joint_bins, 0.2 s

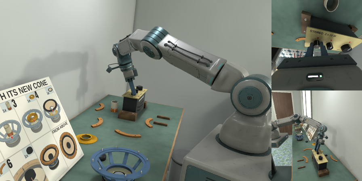R joints 2 71 -47 50 24 80 110, 648 -282 133, -30 -24 -92, 61 -79 1, 22. Torso joints 561. Camera -38 853 482, 49 -83 -25, -84 -53 11

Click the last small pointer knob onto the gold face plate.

127 126 128 128 127 129 128 0 128
